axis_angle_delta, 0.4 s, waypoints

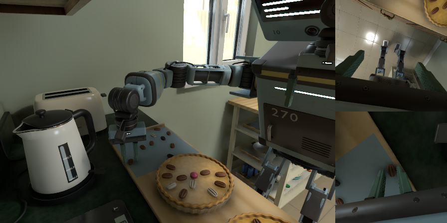R 642 -309 33, -1 -1 -100, 90 -44 0, 25. L 339 82 251, 0 0 -100, 0 -100 0, 110. Base. Camera 875 185 413, -58 -73 -37, -78 63 -1

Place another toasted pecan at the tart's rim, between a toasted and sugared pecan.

right position: 0.0 0.0 -0.7
left position: 0.0 0.0 0.0
base: 0.0 0.0 0.0
